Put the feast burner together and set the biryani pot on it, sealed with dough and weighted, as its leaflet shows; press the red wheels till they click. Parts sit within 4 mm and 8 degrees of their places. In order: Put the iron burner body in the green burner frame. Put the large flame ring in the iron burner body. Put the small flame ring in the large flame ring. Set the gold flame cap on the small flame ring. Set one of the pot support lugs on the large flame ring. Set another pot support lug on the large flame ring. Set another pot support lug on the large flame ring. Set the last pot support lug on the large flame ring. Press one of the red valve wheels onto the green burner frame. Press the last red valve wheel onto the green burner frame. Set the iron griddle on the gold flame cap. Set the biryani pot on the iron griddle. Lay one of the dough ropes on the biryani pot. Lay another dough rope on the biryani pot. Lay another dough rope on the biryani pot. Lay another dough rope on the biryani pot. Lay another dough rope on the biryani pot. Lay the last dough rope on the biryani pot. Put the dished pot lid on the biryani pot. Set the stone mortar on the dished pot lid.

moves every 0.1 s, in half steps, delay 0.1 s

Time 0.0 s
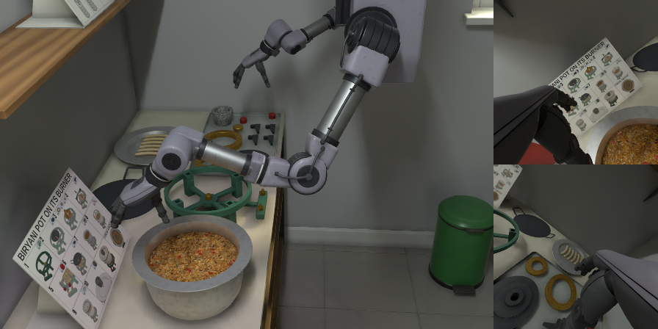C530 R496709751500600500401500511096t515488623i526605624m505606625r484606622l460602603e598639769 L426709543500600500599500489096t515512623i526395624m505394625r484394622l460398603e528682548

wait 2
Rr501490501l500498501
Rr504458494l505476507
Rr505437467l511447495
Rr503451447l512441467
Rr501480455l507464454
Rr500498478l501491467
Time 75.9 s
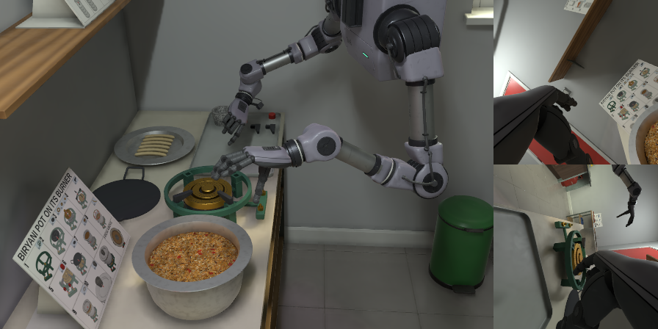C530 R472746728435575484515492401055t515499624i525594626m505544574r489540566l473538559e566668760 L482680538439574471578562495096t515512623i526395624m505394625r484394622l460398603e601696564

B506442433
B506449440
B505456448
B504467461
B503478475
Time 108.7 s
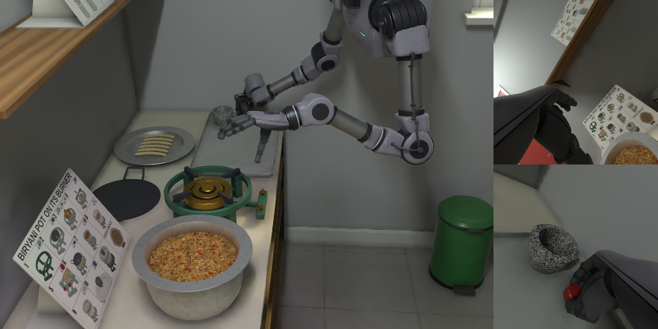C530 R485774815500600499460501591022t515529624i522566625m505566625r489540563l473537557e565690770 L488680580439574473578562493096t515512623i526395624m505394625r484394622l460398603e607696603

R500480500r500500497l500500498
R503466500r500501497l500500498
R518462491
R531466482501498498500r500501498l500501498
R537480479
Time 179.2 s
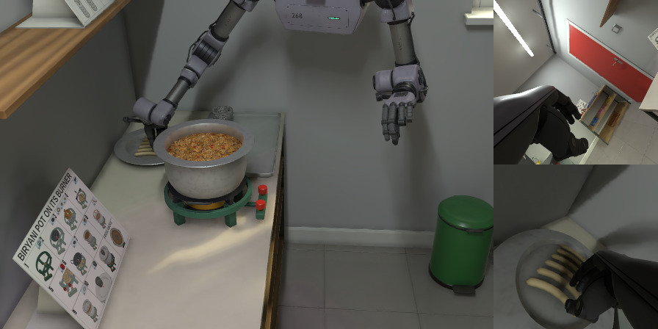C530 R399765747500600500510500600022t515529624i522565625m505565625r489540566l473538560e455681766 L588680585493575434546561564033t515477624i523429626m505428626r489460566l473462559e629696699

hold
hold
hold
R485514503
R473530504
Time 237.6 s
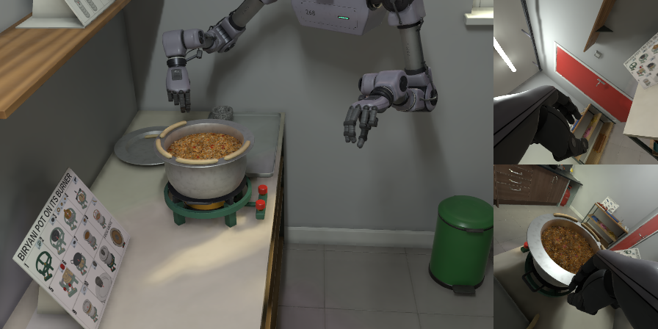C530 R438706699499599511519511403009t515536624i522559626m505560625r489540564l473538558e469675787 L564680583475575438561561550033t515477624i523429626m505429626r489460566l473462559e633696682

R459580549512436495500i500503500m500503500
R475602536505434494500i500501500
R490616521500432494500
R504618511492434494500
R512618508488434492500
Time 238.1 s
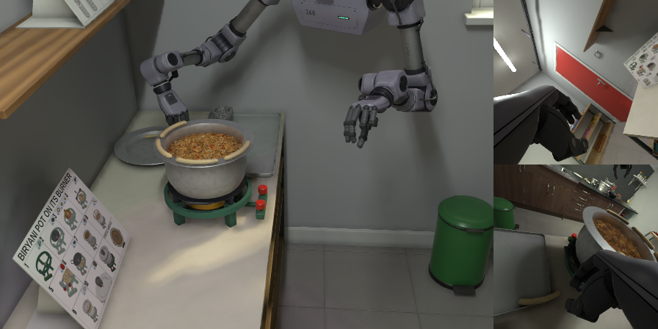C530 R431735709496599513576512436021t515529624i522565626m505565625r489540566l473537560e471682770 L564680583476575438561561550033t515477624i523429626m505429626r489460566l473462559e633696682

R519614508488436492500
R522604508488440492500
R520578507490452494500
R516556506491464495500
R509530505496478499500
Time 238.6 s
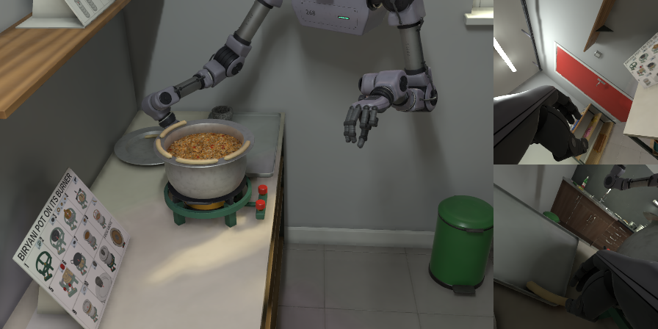C530 R436760711500600501598500479021t515529624i522565626m505565625r489540566l473537560e475686752 L564680583476575438561561550033t515477624i523429626m505429626r489460566l473462559e633696682

R503514503498490499500
hold
hold
hold
hold
hold
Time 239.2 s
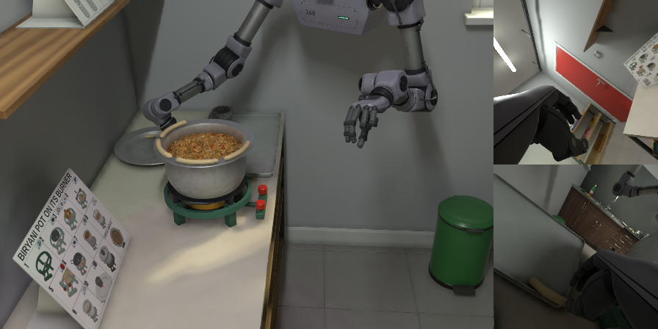C530 R437761711501600500599499484021t515529624i522565626m505565625r489540566l473537560e475686750 L564680583476575438561561550033t515477624i523429626m505429626r489460566l473462559e633696682

R502510510495498512500t500498500i500501500m500502500
R506520518491498523500
R509528523487500528500i500501500m500501500
R507530522485498530500
R504532517488498524500
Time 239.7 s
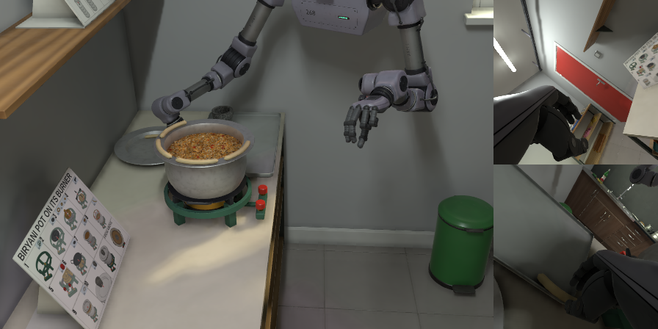C530 R437766715484598493598515484024t515527624i522566626m505566625r489540566l473537560e481689760 L564680583476575438561561550033t515477624i523429626m505429626r489460566l473462559e633696682

R504534511493500515500t500501500i500498500m500498500
R500526503496500507500t500505500i499494500m500495500
R500518500m500495500
Rt500504500i499494500m500495500
Rt500499500i499494500m500495500
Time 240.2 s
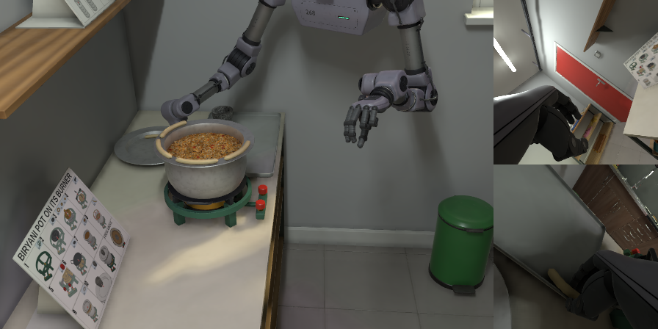C530 R437773716474596488596524484015t515531624i522561626m505561626r489540566l473537560e487692765 L564680583476575438561561550033t515477624i523429626m505429626r489460566l473462559e633696682

Rt501500500i500498500m500499500
Rt501505499i500497499m500499499r500500499l500500499
Rr500500497l500500498
Rt500506499i500497499m500497499l500500497
Rr500500497
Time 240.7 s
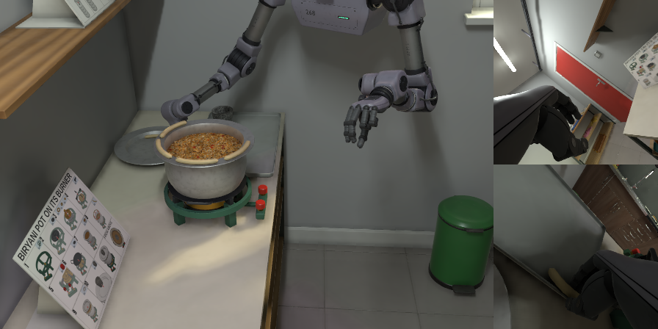C530 R438773716474596488596524484014t515531624i522559626m505560625r489540564l473537558e487692765 L564680583476575438561561550033t515477624i523429626m505429626r489460566l473462559e633696682

Rr500501498l500501498
Rr500501498
hold
L500498500
R500490500e500490500 L500490500e500490500
R500474500e500472500 L500474500e500472500
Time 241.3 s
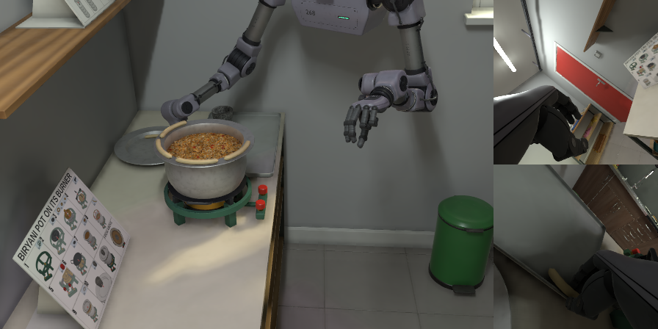C530 R438772716474596488596524484013t515532624i521559626m505559625r489541561l473538556e487692765 L564680583476575438561561550033t515477624i523429626m505429626r489460566l473462559e633696682

R500460500e499460502 L500460500e500460500
R500456500e500458503 L500454500e500458497
R500458500e499460502 L500458500e498460499
R500468500e500462497 L500470500e500464503
Re500480497 L500488500e499480504
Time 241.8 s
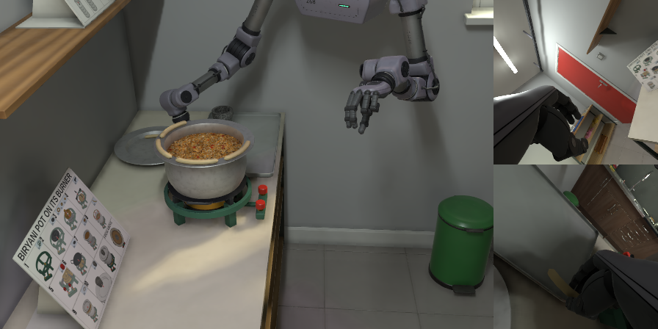C530 R438761716474596488596524484012t515532624i521559626m505559625r489541561l473538556e487682766 L564669583476575438561561550033t515477624i523429626m505429626r489460566l473462559e633687682

hold
L500500500
hold
hold
R510478498500512497500
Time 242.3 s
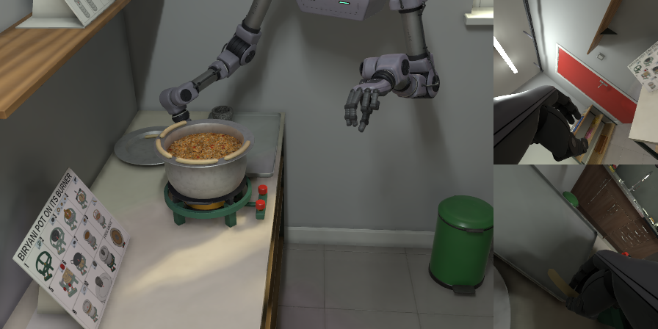C530 R438761716474596488596524484012t515532624i521559626m505559625r489541561l473538556e487680765 L564668583476575438561561550033t515477624i523429626m505429626r489460566l473462559e633684682

R520456496501528496500
R526438494501540496500
R533422492502550494500
R539408491501556493500
R541400492499558492500
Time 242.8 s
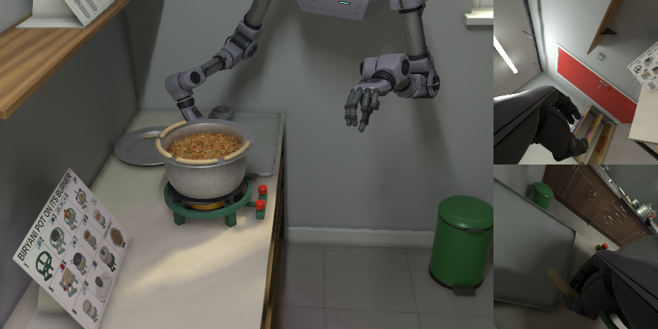C530 R444745715475597498586521453012t515532624i521559626m505559625r489541561l473538556e489678777 L564668583475575438561561550033t515477624i523429626m505429626r489460566l473462559e633684682

R538400493498558490500
R536398489496560489500
R534400479495560490500
R531402466493560489500
R525414445492560488500
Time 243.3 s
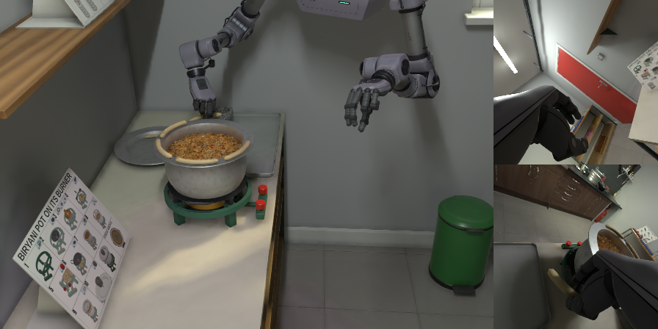C530 R455717711485599507549514414012t515532624i521559626m505559625r489541561l473538556e486668798 L564668583475575438561561550033t515477624i523429626m505429626r489460566l473462559e633684682

R521426429489562488500
R519448419488558487500
R515470424488552487500
R509500442492536491500
R507524464495522496500
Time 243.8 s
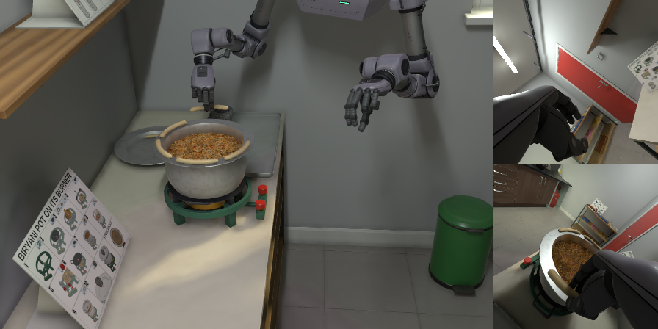C530 R461703692500600501499501400012t515532624i521559626m505559625r489541561l473538556e497680783 L564668583476575438561561550033t515477624i523429626m505429626r489460566l473462559e633684682

R504526485498510499500
R500514497m500499500r500500499l500500499
R497506500
hold
hold
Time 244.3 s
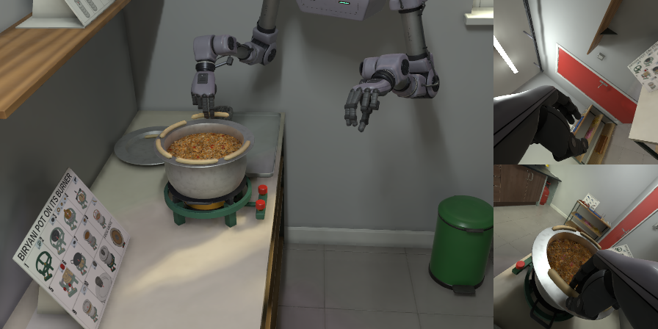C530 R461707689501600500493500400012t515532624i521559626m505559626r488541560l473538555e506684774 L564668583476575438561561550033t515477624i523429626m505429626r489460566l473462559e633684682

hold
hold
R502508501502502501500
R503516500502504501500
R503516500
R500514500t500503499i500498499
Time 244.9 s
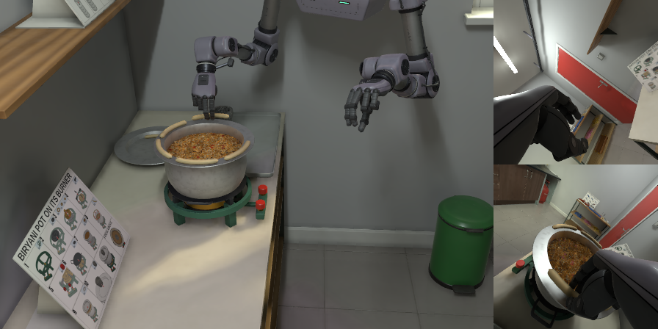C530 R461709689501600501491501400012t515532624i521559626m505559626r488541560l473538555e508685774 L564668583476575438561561550033t515477624i523429626m505429626r489460566l473462559e633684682

R497510500t500501500i500499500m500499500
R500506500t500499500i500501500m500501500
hold
Rt500499500i500502500m500502500
Rt500499500m500502500
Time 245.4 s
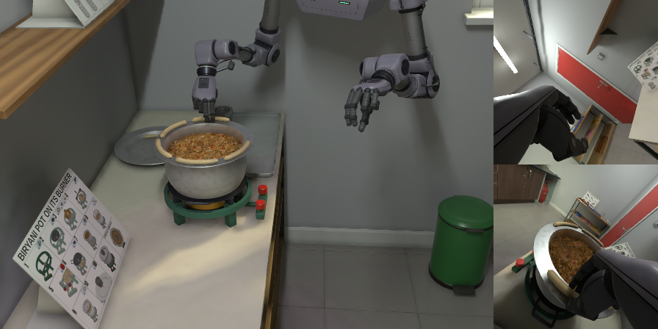C530 R461711689500600501491501400014t514530625i522559626m505560626r488541560l473538555e510685774 L564668583476575438561561550033t515477624i523429626m505429626r489460566l473462559e633684682

Rt500497500i500504500m500504500
Rt500495500i501510500m500508500r500500502l500500501
Rt501496500i501510500m500506500r500499504l500499503
Rt501499500i501508500r500499504l500499504
Ri500501500r500500503
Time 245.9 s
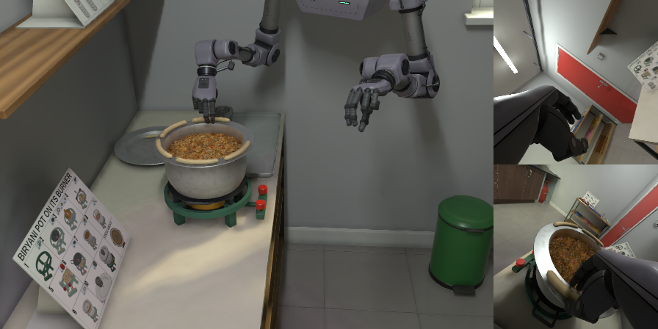C530 R462711689500600501491501400028t515526625i522569625m505567626r489540563l473538557e510685774 L564668583476575438561561550033t515477624i523429626m505429626r489460566l473462559e633684682

R500498500t500501500i500498500r500500502
R500488497i500497500m500499500l500500501
R500476497499500502500i500498500
R498460499
R493450505t500502500i500498500m500498500
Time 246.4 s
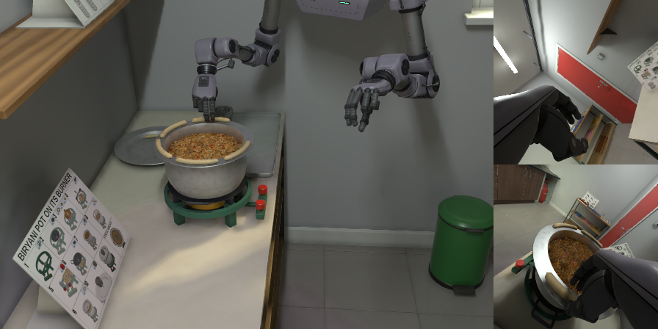C530 R462709689500600500491500400026t515526625i522568625m505567626r489540566l473537559e509685773 L564668583476575438561561550033t515477624i523429626m505429626r489460566l473462559e633684682

R469456521503494500500t500504499m500498499
R441476542507488501500t500505499i500498499m500497499r500500498l500500498
R423504560512486502500t500501500i500499500m500499500r500500501l500500501
R420532566510482501500r500500501l500500501
R436562563506480500500l500500501
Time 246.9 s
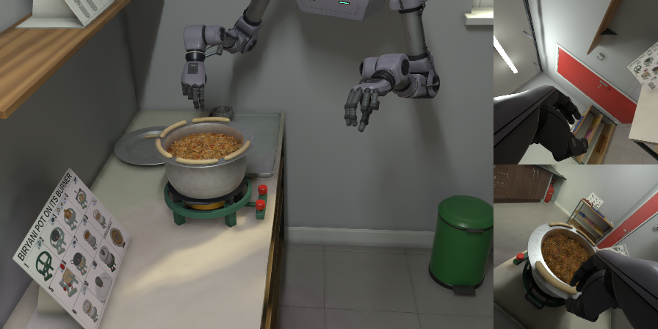C530 R450701697498600505498505400019t515531624i522565625m505564625r489540565l473537559e486673788 L563668583475575438561561550033t515477624i523429626m505429626r489460566l473462559e633684682

R455586559503480497500t500499500
R481602547500480497500
R495612540497482497500
R493614542494488495500
R484608547494494495500
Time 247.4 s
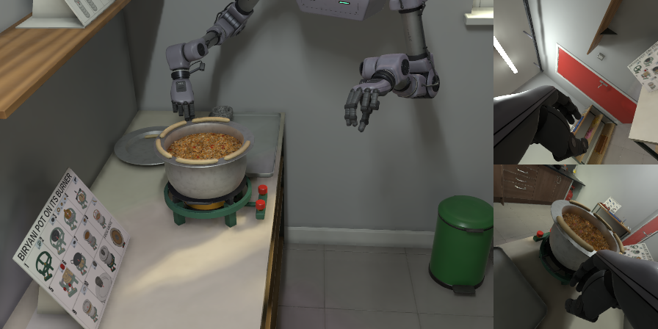C530 R440725712500600507517507402021t515529624i522565625m505564625r489540566l473537560e479664798 L564668583476575438561561550033t515477624i523429626m505429626r489460566l473462559e633684682

R470596554494498498500
R463594563494500498500
R460582566494502500500
R463572563496504502500
R469556552497504503500
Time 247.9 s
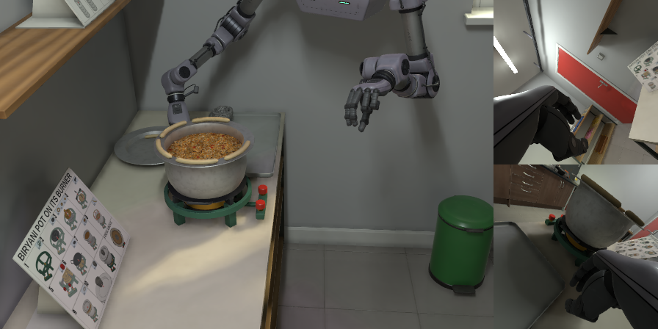C530 R433752727503600501519500402021t515529624i522565625m505564625r489540566l473537560e480667794 L564668583476575438561561550033t515477624i523429626m505429626r489460566l473462559e633684682

R478540539
R488524524499500502500
R494512510
R497504503
hold
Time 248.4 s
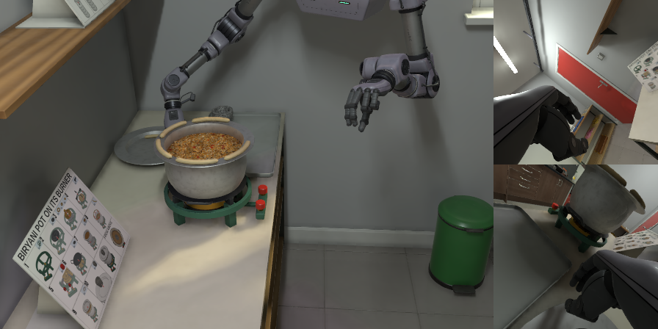C530 R427761736502600499517498402021t515529624i522565625m505564625r489540566l473537560e478667790 L564668583476575438561561550033t515477624i523429626m505429626r489460566l473462559e633684682

hold
B500499499
B504493493
B511482481
B518469467
B524458457
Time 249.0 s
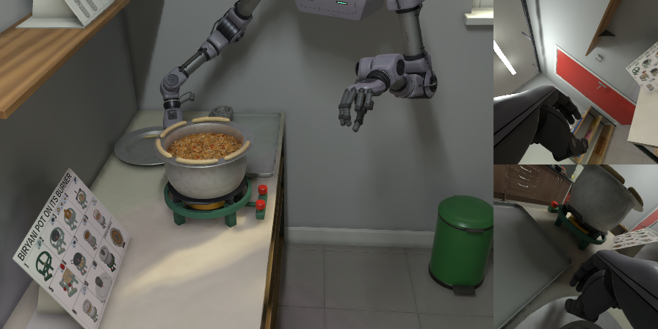C530 R422762742502600499514499401021t515529624i522565625m505564625r489540566l473537560e473668796 L553668584473575439563561548033t515477624i523429626m505429626r489460566l473462559e622684680

B527451451
B528450449
B525454453
B522460459
B517470469
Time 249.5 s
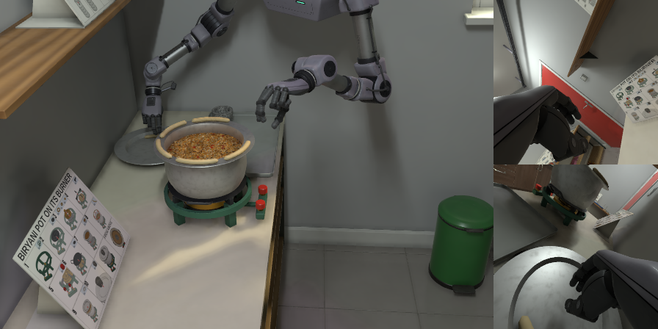C530 R399761771501600499497499400021t515529624i522565625m505564625r489540566l473537560e460667814 L502668594464575444570561537033t515477624i523429626m505429626r489460566l473462559e590684677

B509484483
hold
hold
hold
hold
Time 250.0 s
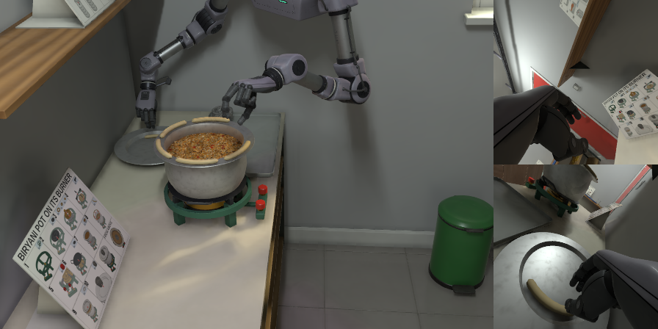C530 R393762783502600498491498400021t515529624i522565625m505564625r489540566l473537560e456668822 L485668599461575447572561532033t515477624i523429626m505429626r489460566l473462559e577684677

hold
hold
hold
hold
hold
hold
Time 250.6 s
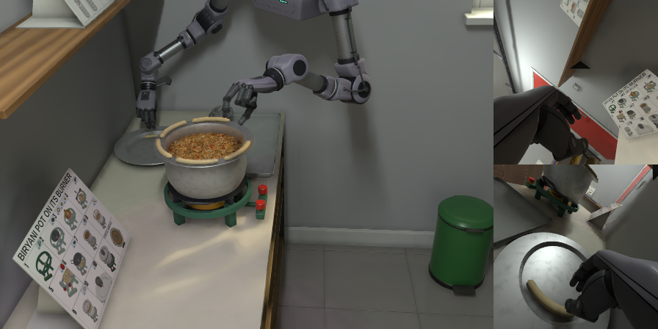C530 R393762783501600498491499400021t515529624i522565625m505564625r489540566l473537560e456668822 L485668599460575447572561532033t515477624i523429626m505429626r489460566l473462559e577684677

hold
R510514503
R520526507502502501500
R526534509
R523536509503502503500
R516534506
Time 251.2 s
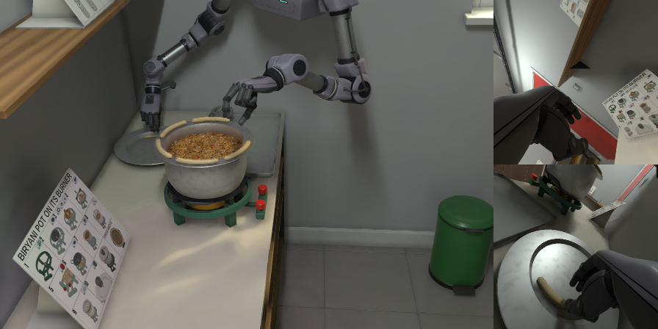C530 R397767785501600499490499401021t515529624i522565625m505564625r489540566l473537560e458669821 L485668599460575447572561532033t515477624i523429626m505429626r489460566l473462559e577684677

R509530502500502500500
R502522501
R501516498
R501508493
R498504487
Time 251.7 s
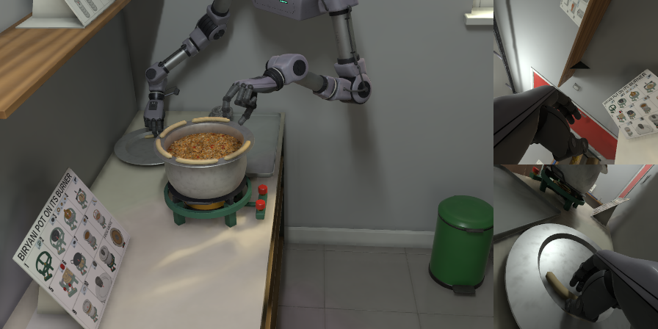C530 R399774785500600500489500401021t515529624i522565625m505564625r489540566l473537560e458672816 L485668599460575447572561532033t515477624i523429626m505429626r489460566l473462559e577684677

R496504492
R500506500t500501500i500498500m500498500
R502508501t500500501i500495500m500495500
Rt500499500i499495500m500495500
R500502500i499494500m500495500
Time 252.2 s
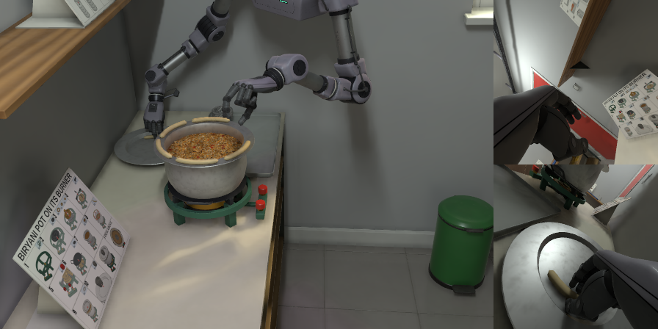C530 R398775784500600500489500401018t515529625i522562626m505561625r489540566l473537560e457673814 L485668600460575447572561532033t515477624i523429626m505429626r489460566l473462559e577684677

Ri499494500m500495500
Ri499494500m500495500
Rt500501500i499493500m500494500
Rt501505499i500498499m500499499
Rt501507499r500500497l500500498
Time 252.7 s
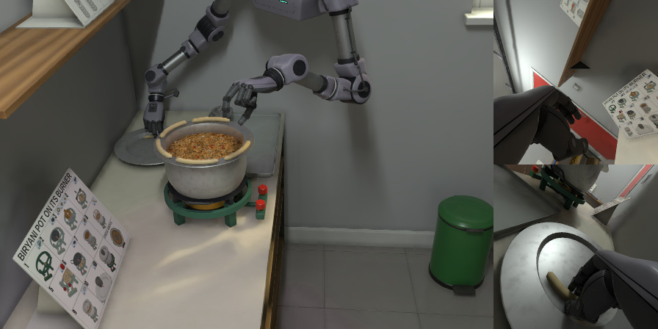C530 R398775784500600500489500401014t515526625i521555626m505555626r489540566l473537560e457673814 L485668599460575447572561532033t515477624i523429626m505429626r489460566l473462559e577684677

Rm500500499
R501502498i500498499r500500497l500500497
Rm500498499r500501497
hold
Rt500504499l500501499
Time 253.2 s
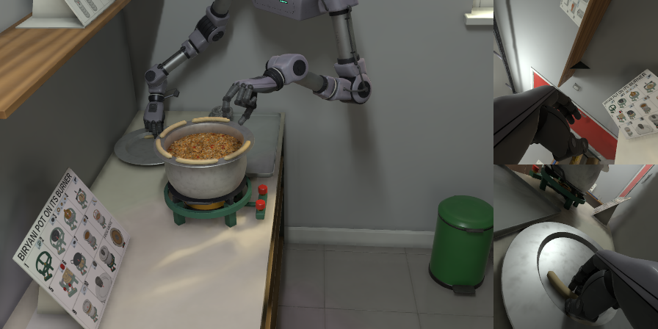C530 R398775784500600500489500401013t515529624i521556626m505556625r489541562l473537556e457673814 L485668599460575447572561532033t515477624i523429626m505429626r489460566l473462559e577684677

R500490500
R500466500
R495444490502504501500
R491432471503512500500
R486428449503520497500
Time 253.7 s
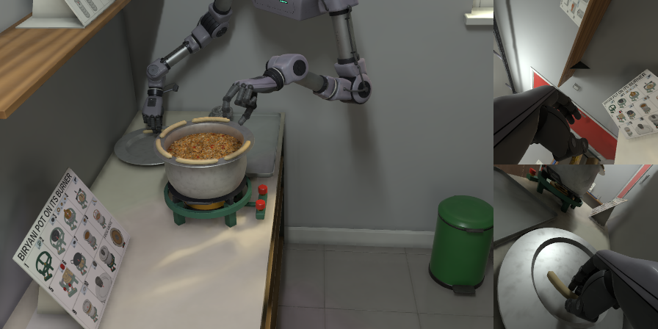C530 R398765781500600501485501401012t515529624i521556626m505556625r488541561l473538556e462670822 L485668600460575447572561532033t515477624i523429626m505429626r489460566l473462559e577684677

R481428436503528497500
R480428431501534498500
R484426429500540500500
R489422430500542500500
R492418433502546501500
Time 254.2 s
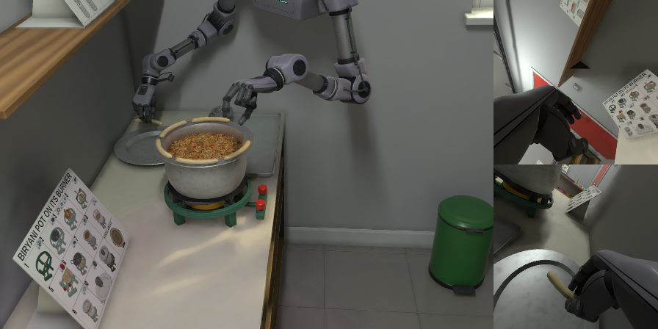C530 R393747765502600503458503409012t515529624i521556626m505556625r488541561l473538556e466670824 L485668599460575447572561532033t515477624i523429626m505429626r489460566l473462559e577684677

R492412435500548503500
R493408437499552504500
R495404438499556504500
R499402439499558504500
R500402445499556504500
